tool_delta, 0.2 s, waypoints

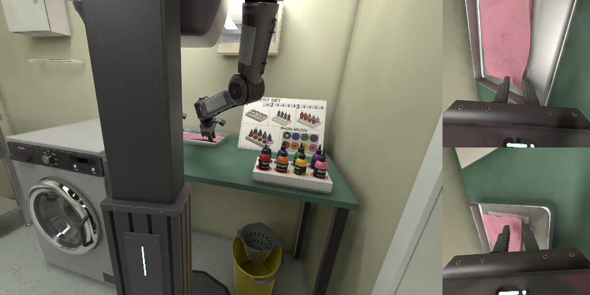R -37 307 1054, 19 82 54, -27 57 -78, 24. L -243 306 1126, 18 83 53, -27 56 -78, 24. Base. Camera 343, 1 32 95, 100 -4 0

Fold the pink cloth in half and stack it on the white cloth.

R500500482 L499500482 B500500500
